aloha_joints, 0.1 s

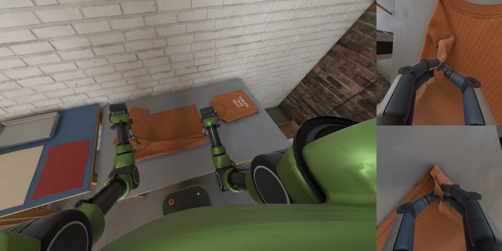R joints 2 4 101 -15 -91 -149, 472 -245 57, -31 13 -94, -75 58 33, 0, tips 0 -7 142, 12 10 146, -12 9 145. L joints 1 22 85 -10 -96 -169, 549 247 107, -48 0 -88, 84 28 -46, 0, tips 0 7 143, 12 -7 145, -12 -9 145. Torso joints 664. Base. Head -15 58. Camera 101 -18 855, 51 -14 -85, -26 -97 0
[0.012, 0.383, 1.487, -0.181, -1.683, -2.952, 0.00, 0.000, 0.007, 0.143, 0.012, -0.007, 0.145, -0.012, -0.009, 0.145, 0.033, 0.077, 1.768, -0.264, -1.580, -2.595, 0.00, 0.000, -0.007, 0.142, 0.012, 0.010, 0.146, -0.012, 0.009, 0.145, 0.664, 0.000, 0.000, 0.000, -0.260, 1.013]

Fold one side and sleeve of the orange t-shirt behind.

[0.013, 0.462, 1.286, -0.172, -1.618, -2.949, 0.00, 0.000, 0.000, 0.140, 0.012, -0.003, 0.142, -0.012, -0.001, 0.142, 0.058, 0.138, 1.669, -0.223, -1.613, -2.592, 0.00, 0.000, 0.001, 0.139, 0.012, 0.002, 0.142, -0.012, 0.002, 0.142, 0.664, 0.000, 0.000, 0.000, -0.260, 1.013]
